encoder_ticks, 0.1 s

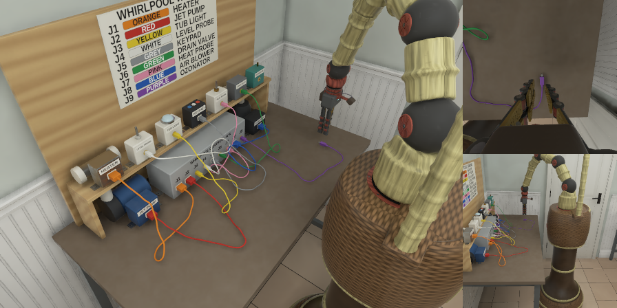R joints 47 37 29 88 1 25 -49, 421 -421 938, 0 1 -100, 1 -100 -1, 24. Torso joints 416. Base. Camera -1 756 1777, 48 -60 -64, -78 -62 -1
2587,2472,2383,3053,2060,2330,1495,24,416,0,0,2048

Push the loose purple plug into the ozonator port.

2602,2500,2396,3040,2050,2300,1487,24,416,0,0,2048
